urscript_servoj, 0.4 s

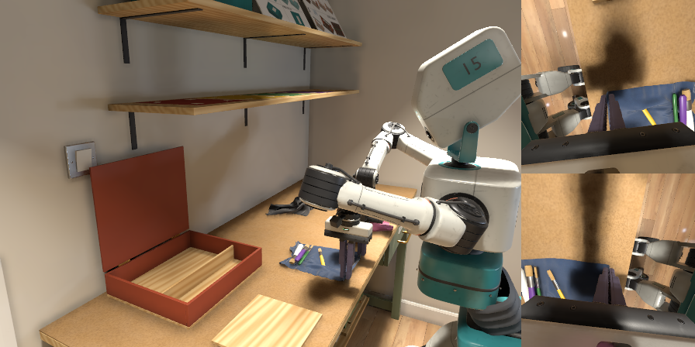R joints 112 25 -112 122 102 -70 1, 332 -72 24, 0 0 -100, -100 -1 0, 2. L joints 112 33 -111 127 100 -72 0, 330 105 26, 0 -1 -100, 100 2 0, 7. Torso joints 256. Base. Camera 30 1109 596, 49 -83 -25, -86 -51 -1
servoj([1.9621, 0.4334, -1.9484, 2.1355, 1.7746, -1.2173, 0.0176]) # right
rq_move(251) # right
servoj([1.9471, 0.5732, -1.9421, 2.2094, 1.7368, -1.2521, -0.0025]) # left
rq_move(242) # left
set_torso([0.256])
set_base([0.000, 0.000, 0.0000])

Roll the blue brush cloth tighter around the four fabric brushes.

servoj([1.9575, 0.4326, -1.9531, 2.1441, 1.7643, -1.2125, 0.0282]) # right
rq_move(255) # right
servoj([1.9400, 0.5735, -1.9477, 2.2171, 1.7244, -1.2463, 0.0060]) # left
rq_move(240) # left
set_base([0.000, 0.000, 0.0002])
